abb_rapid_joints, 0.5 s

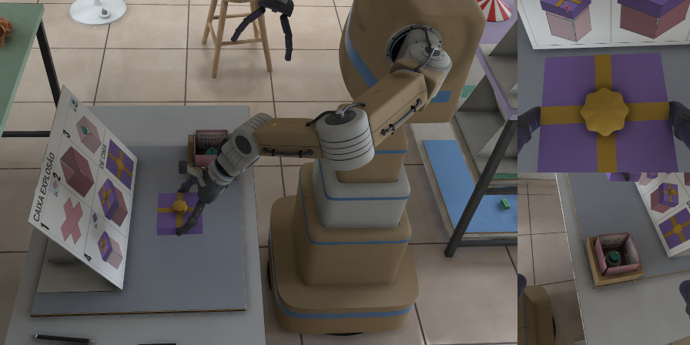R joints 103 38 -89 140 -52 -19 -159, 335 -38 300, 33 65 -68, 94 -27 20, 126, tips 0 -74 146, 0 74 147. L joints 100 52 -123 97 -38 -21 -140, 537 379 139, 57 1 -82, 1 -100 0, 99, tips 0 59 147, 0 -57 147. Torso joints 504. Base. Camera 457 1239 1203, -7 -67 -73, -100 6 5
T_ROB_R: MoveAbsJ [102.6,37.7,-89.0,140.4,-51.6,-18.9,-158.5], vmax, fine, tool0;
T_ROB_R: g_MoveTo 126.1;
T_ROB_R: Set_thumb [0.0,-74.4,146.1];
T_ROB_R: Set_index [0.0,73.6,146.7];
T_ROB_L: MoveAbsJ [100.2,52.0,-122.8,96.6,-37.5,-21.5,-140.1], vmax, fine, tool0;
T_ROB_L: g_MoveTo 99.1;
T_ROB_L: Set_thumb [0.0,59.2,146.5];
T_ROB_L: Set_index [0.0,-56.5,146.9];
Set_torso [503.8];
Set_base [0.0,0.0,0.0];

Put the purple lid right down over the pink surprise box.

T_ROB_R: MoveAbsJ [102.1,37.7,-89.2,140.5,-51.4,-19.4,-159.0], vmax, fine, tool0;
T_ROB_L: MoveAbsJ [97.8,36.3,-117.8,106.7,-51.5,-34.0,-115.0], vmax, fine, tool0;
T_ROB_L: g_MoveTo 84.2;
T_ROB_L: Set_thumb [0.0,44.6,147.4];
T_ROB_L: Set_index [0.0,-33.8,146.8];
Set_torso [506.6];
Set_base [0.0,-0.2,0.0];
